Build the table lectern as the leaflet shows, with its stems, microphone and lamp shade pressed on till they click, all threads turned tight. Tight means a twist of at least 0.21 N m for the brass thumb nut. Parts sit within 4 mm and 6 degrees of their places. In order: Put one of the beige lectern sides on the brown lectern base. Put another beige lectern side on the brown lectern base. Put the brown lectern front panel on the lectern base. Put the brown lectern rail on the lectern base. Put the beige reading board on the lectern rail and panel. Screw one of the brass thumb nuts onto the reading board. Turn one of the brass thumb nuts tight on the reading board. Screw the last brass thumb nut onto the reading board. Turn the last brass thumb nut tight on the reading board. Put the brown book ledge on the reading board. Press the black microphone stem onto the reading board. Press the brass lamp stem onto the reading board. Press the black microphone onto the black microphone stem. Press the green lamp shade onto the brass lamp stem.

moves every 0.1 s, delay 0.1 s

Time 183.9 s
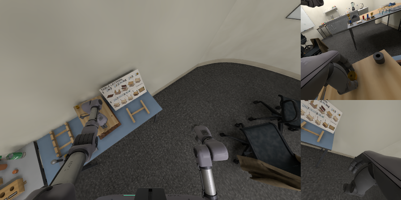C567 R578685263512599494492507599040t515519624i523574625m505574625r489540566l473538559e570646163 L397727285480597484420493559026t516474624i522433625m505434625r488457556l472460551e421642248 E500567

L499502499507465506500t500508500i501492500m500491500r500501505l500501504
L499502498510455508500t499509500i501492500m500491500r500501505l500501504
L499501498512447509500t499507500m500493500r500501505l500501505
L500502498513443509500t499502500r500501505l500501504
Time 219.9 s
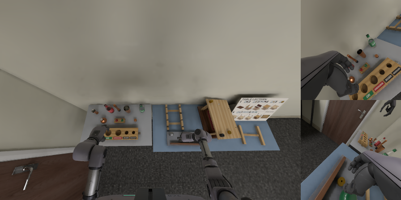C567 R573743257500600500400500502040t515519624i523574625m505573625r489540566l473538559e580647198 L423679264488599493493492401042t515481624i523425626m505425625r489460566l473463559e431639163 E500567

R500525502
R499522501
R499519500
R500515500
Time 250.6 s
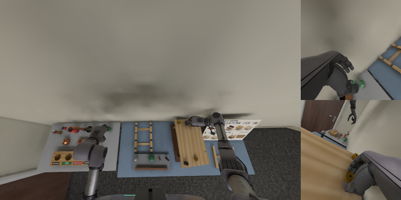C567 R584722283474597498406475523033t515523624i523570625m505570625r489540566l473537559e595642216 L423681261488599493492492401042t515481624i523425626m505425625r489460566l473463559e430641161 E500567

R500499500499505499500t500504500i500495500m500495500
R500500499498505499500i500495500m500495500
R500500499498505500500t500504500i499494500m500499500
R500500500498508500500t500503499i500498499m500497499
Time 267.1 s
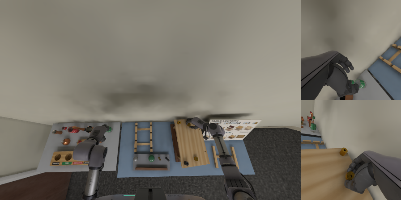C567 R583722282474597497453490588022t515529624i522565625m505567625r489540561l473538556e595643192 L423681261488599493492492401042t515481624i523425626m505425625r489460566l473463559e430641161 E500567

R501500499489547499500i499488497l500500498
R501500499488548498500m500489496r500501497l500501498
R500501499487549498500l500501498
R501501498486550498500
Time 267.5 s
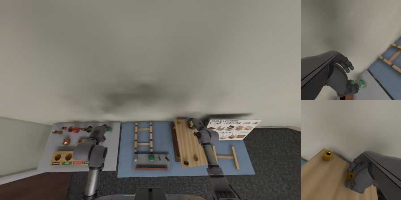C567 R583722283473596498520508598022t515530624i522565626m505568625r488541558l473538553e579648184 L423681261488599493492492401042t515481624i523425626m505425625r489460566l473463559e431641161 E500567

R501501498486551498500r500501499l500501498
R501501498486550497500
R501501497486550497500
R501501497485551498500i499487496r500501499l500501499
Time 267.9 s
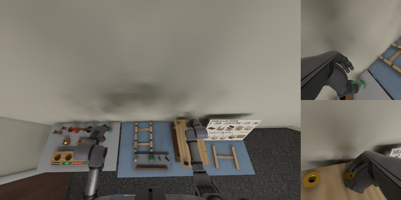C567 R583722283474596499580522556022t515530624i522566626m505567625r488542557l472539551e562652190 L423681261488599493492492401042t515481624i523425626m505425625r489460566l473463559e431641160 E500567

R500501497488537499500
R500500496494517499500
R500500496497505499500
hold
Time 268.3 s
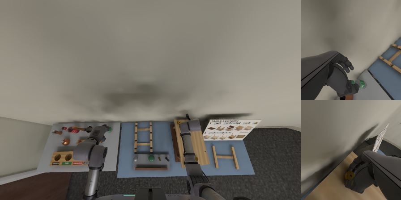C567 R583722283474597500594525524022t516530624i522566626m505567625r488543556l472540551e557653198 L423681261488599493492492401042t515481624i523425626m505425625r489460566l473463559e431641160 E500567

Rt501517495m500490496
R500500496499498500500t500508498i500494498m500495498
R500500496500496500500t500499500i500501500m500499500
R500500496500494500500m500501500
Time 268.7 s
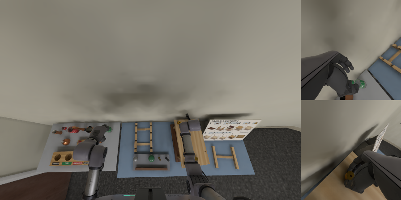C567 R583722283474597499593525526023t516529624i522567626m505568625r488543556l472540551e557653198 L423681261488599493492492401042t515481624i523425626m505425625r489460566l473463559e430641160 E500567

R500500497501493500500
R500501498502490500500t500499500i500499500m500501500
R500501498503484500500t500498500i500500499m500502500
R500500499506476501500t499494500i500505500m500505500r500500501l500500501
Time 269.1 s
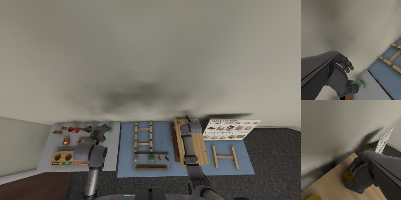C567 R583722283475597498588524541027t516527624i522569626m505569626r488543556l472540551e559653194 L423681261488599493492492401042t515481624i523425626m505425625r489460566l473463559e430641161 E500567

R500500499509467501500t499492500i501507499m500507500r500499505l500499504
R500501499511458501500m500504500r500497506l500499505
R500500499513450501500i500502499m500501500r500498507
R501500500514447502500t500499500m500499500r500499505l500499504
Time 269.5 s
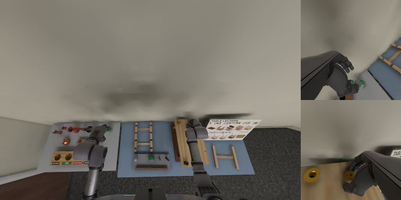C567 R583722283475597498556517581040t515520624i523575625m505575625r489540561l473539555e566651187 L423681261488599493492492401042t515481624i523425626m505425625r489460566l473463559e430641161 E500567

R501500500514451502500i500499500r500500504l500499504
R500500500513452502500l500499503
R500500500513452501500i500499500l500499502
R501500500512453502500
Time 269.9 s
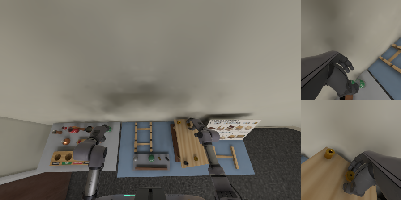C567 R583722282475597498487499599039t516520624i523575625m505573625r489540566l473538559e585646185 L423681261488599493492492401042t515481624i523425626m505425625r489460566l473463559e430641161 E500567

R500500500513451502500
R500500501513449502500
R499500501513447502500i500499501
R500499501514444502500m500501500
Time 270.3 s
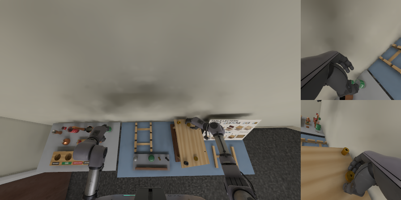C567 R584723283476597498425482564039t516520624i523574625m505573625r489540566l473537559e597642198 L423681261488599493492492401042t515481624i523425626m505425625r489460566l473463559e430641161 E500567

R499499500510458502500
R499499500505478502500
R499500499
Ri500501499
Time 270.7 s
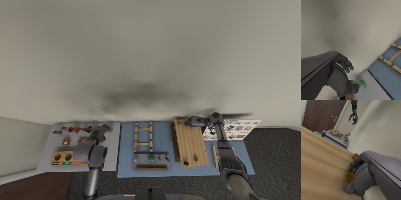C567 R583722283474597499405475519039t516520624i523573626m505574625r489540566l473537559e595643217 L423681261488599493492492401042t515481624i523425626m505425625r489460566l473463559e431641160 E500567

Ri500498499
R500500501499501500500t499503500i499494500m500496500
R500500500499503500500t499505500i500496500m500495500
R500500500499505500500i500496500
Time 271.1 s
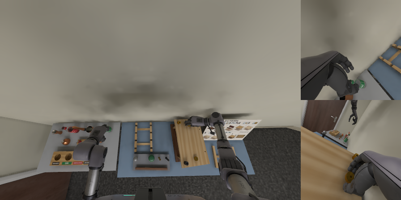C567 R583722283474597498406475521033t515522624i522569625m505571625r489540566l473537559e595642217 L423681261488599493492492401042t515481624i523425626m505425625r489460566l473463559e431641161 E500567

R500500499499505500500t500504500i499495500m500495500
R500500500499504500500t500504500m500495500
R500500500498504500500t500504500i500495500m500495500
R500500500498505499500t500499500i499494500m500495500
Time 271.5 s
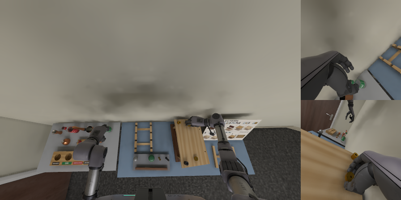C567 R583722283474597498407475527026t515525624i522565626m505567625r489540566l473537559e595643215 L423681261488599493492492401042t515481624i523425626m505425625r489460566l473463559e430641161 E500567

R500500500499506499500t501505499i500497499m500498499
R501501499497514500500t502513497i500494498m500495498r500500498l500500498
R501501499493526500500t503521494i499492497m500493496r500500497
R500501499490536499500t502520494i499490497m500491496l500500497
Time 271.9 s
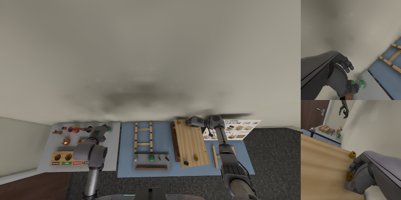C567 R583722283474597498413478544023t515527624i522564626m505566625r489540565l473537558e596643211 L423681261488599493492492401042t515481624i523425626m505425625r489460566l473463559e430641161 E500567

R500501499488544499500t502519494i499488496m500490496r500500497
R500501499488548499500r500500497l500500498
R500501498488548498500l500500498
R500501498488548498500r500500497l500500498
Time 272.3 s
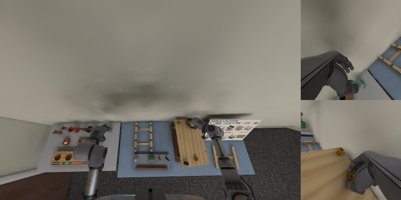C567 R583722283474597497465493593022t514528624i522564625m505566625r489540561l473537555e593644190 L423681261488599493492492401042t515481624i523425626m505425625r489460566l473463559e430641161 E500567

R500501498488548498500
R500501498487548498500t503518495m500489496r500501497l500501498
R500501498487549498500
R500501498486551498500
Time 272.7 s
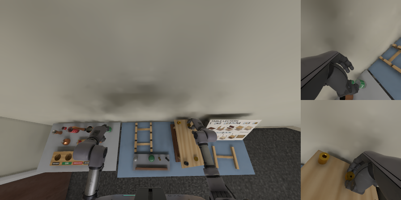C567 R583722283474596498534511594022t514529624i522565625m505566625r488541557l473538553e575649184 L423681261488599493492492401042t515481624i523425626m505425625r489460566l473463559e431641161 E500567

R499501498486551498500r500501499l500501498
R499501498486550498500
R499501498486551498500
R499500498488541498500i499487496r500501499l500501499
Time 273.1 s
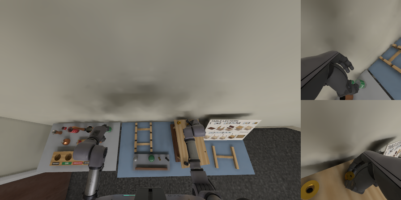C567 R583722283474596499587524543022t515529624i522565625m505566625r488542557l472539551e559653193 L423681261488599493492492401042t515481624i523425626m505425625r489460566l473463559e431641160 E500567

R499500498493522499500
hold
hold
hold
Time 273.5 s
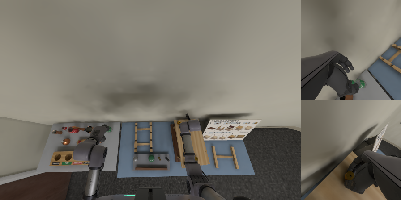C567 R583722283474597499594525524022t515529624i522565625m505566625r488543556l472540551e557653198 L423681261488599493492492401042t515481624i523425626m505425625r489460566l473463559e431641160 E500567

R499500497499497500500t501510498i499493498m500494498
R499500497500495500500t500501500i500499500m500499500
R499500498501494500500t500499500i500501500m500501500
R499500498502493500500
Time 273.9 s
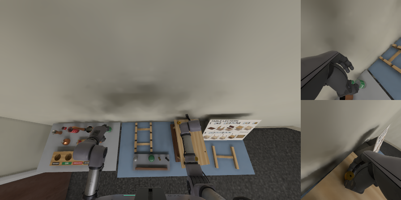C567 R583722283475597499593525528024t516528624i522566626m505567626r488543556l472540551e557653197 L423681261488599493492492401042t515481624i523425626m505425625r489460566l473463559e430641161 E500567

R499500498503487501500t499499500i500500499m500501500
R499500498504481501500t499499500i500500499
R500500499507472501500t500496500i500503500m500504500
R499500500510464501500t500493500i501506500m500507499r500498504l500499504
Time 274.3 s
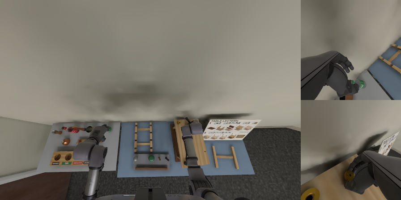C567 R583722283474597498583523550028t515527624i522570626m505568626r488543556l472540551e559653193 L423681261488599493492492401042t515481624i523425626m505425625r489460566l473463559e430641161 E500567

R500501499512455501500i501506500m500508499r500497506l501498505
R500501499514449501500m500504499r500498508l501498507
R501500499514448502500m500500501
R500500500513452502500m500498500r500500504l500500503
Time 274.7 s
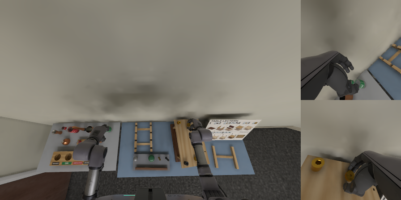C567 R583722282475597498532510594040t515520624i523575625m505576625r489540563l473538557e572650184 L423681261488599493492492401042t515481624i523425626m505425625r489460566l473463559e430641161 E500567

R500500500513453502500l500500502
R500501500512453502500i500499500
R501501500512453502500i500498500r500500501
R500500500513450502500
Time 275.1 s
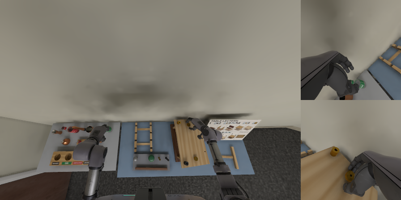C567 R583723283475597498464493593040t515520624i523576625m505574625r489540565l473538559e591644188 L423681261488599493492492401042t515481624i523425626m505425625r489460566l473463559e430641161 E500567

R500500500513446502500i500498500
R499500500514444502500i500498500
R499500500513448502500
R499499500507468502500
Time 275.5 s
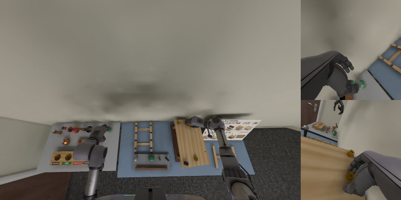C567 R584723283475597500408476530039t515520624i523573625m505574625r489540566l473538559e596643213 L423681261488599493492492401042t515481624i523425626m505425625r489460566l473463559e431641160 E500567

hold
R500500498499498500500i500501500
hold
Rt500502500i500498500m500499500
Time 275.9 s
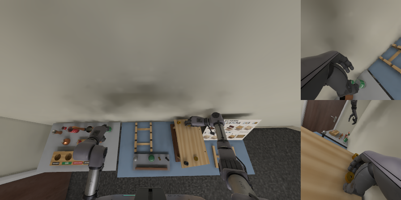C567 R583722283474597498405475520039t515520624i523573625m505574625r489540566l473538559e595642217 L423681261488599493492492401042t515481624i523425626m505425625r489460566l473463559e431641161 E500567

R500500501499502500500t500505500i500495500m500496500
R500501501499504500500
R500501500499504500500t500504500i500495500m500496500
R500500499499504500500t500504500i500495500m500496500
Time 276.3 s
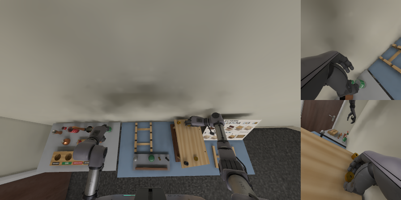C567 R583722283474597498406475524030t515524624i522569625m505570625r489540566l473538559e595643216 L423681261488599493492492401042t515481624i523425626m505425625r489460566l473463559e430641161 E500567

R500500499499505500500t500504500i500495500m500496500
R500500499499505499500t500504500i500495500m500496500
R500500500498506500500t501500500i500499500m500501500
R500501500497509500500t501508498i500496499m500497499r500500499l500500499
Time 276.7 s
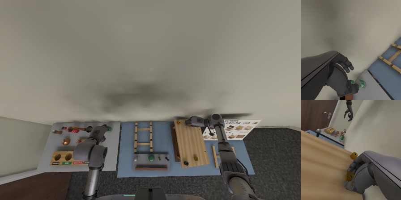C567 R583722283474597498408476532025t515526625i522565626m505567625r489540566l473538559e596643213 L423681261488599493492492401042t515481624i523425626m505425625r489460566l473463559e430641161 E500567

R500501500495519499500t502516496i499493498m500494498r500500497l500500497
R500500499492530499500t502517495i499491497m500492497
R500501499490540499500t502518495i499490497m500492497r500500497
R500501499488547499500m500491497r500500497l500500498
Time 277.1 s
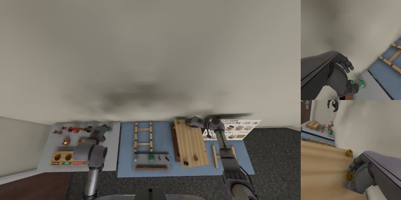C567 R583722283474597497428483568022t514529624i522565625m505566625r489540563l473538557e597642201 L423681261488599493492492401042t515481624i523425626m505425625r489460566l473463559e430641161 E500567

R500501499487549499500l500500498
R500501499488548498500r500500497l500500498
R500501499488547498500r500501497l500500498
R500501498488547498500
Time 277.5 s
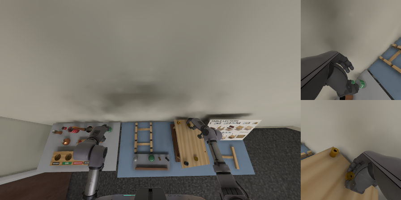C567 R583722283474596497481497598022t514529624i522565625m505567625r489540560l473538555e591644188 L423681261488599493492492401042t515481624i523425626m505425625r489460566l473463559e430641161 E500567

R500501499487549498500r500501497l500501498
R500501499487549498500
R500501499486550498500
R500501499486550497500i499489497r500501499l500501499
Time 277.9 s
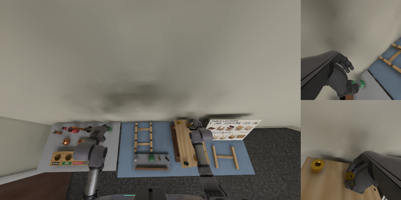C567 R583722283473596499557517580022t514529624i522565625m505567625r488541557l473539552e568651186 L423681261488599493492492401042t515481624i523425626m505425625r489460566l473463559e431641161 E500567

R500501498486550497500
R500500498486547498500
R500500498490532499500r500501500l500501499
R499500498495513499500
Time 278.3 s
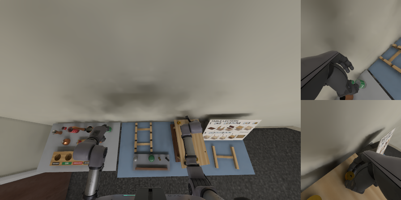C567 R583722283474596499592525531022t514529624i522565626m505567625r488542556l472539552e559653195 L423681261488599493492493401042t515481624i523425626m505425625r489460566l473463559e431641160 E500567

R499500497
hold
Rt503513496i499491497m500492497
R500500497499498500500t501505499i500496499m500497499
R499500497500496500500t500499500i500501500m500501500
